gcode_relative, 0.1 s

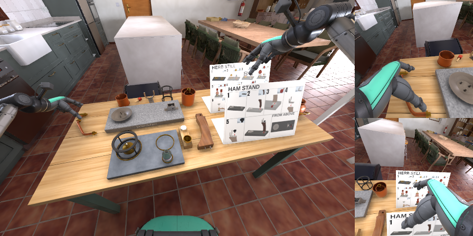R 652 -307 1087, 11 41 -91, 97 -26 0, 96, tips 15 -11 123, 24 105 125, 6 106 125, -10 40 66, -21 39 59. L 611 517 872, 23 -41 -88, -87 -50 1, 96, tips 15 12 123, 24 -102 125, 6 -107 125, -10 -40 66, -22 -39 59. Base. Head 0 38. Camera 145 -3 1292, 70 0 -71, 0 -100 0

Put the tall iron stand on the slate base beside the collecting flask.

M100 (base) 7.1 -13.8 -1.1
